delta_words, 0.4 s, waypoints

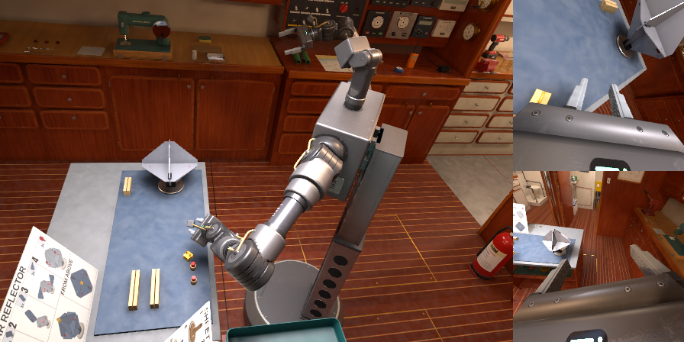R 207 602 1646, -93 35 -12, -24 -34 91, 110. L -101 1079 909, -48 59 66, 48 -45 75, 40. Base. Camera 2018, 8 64 76, 99 -13 0

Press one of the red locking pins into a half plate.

R right 0 L right 8 down 28 near 82 tipnear 21 cw 15 tipleft 3 B500500500
